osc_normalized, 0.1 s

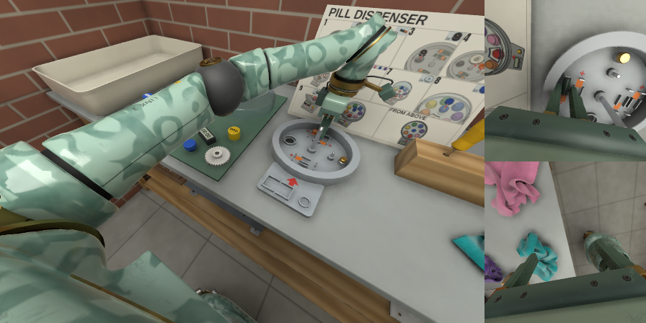R 359 -524 218, 0 0 -100, -100 -1 0, 110. L 672 38 27, 0 0 -100, -100 5 0, 17. Base. Head 32 50. Camera 238 40 329, 55 34 -77, 53 -85 0

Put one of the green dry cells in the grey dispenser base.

[0.002, -0.001, -0.001, 0.000, 0.000, 0.000, -1.00, -0.009, 0.013, 0.075, 0.000, 0.000, 0.000, 0.49, 0.000, 0.000, 0.000, 0.000, 0.000]
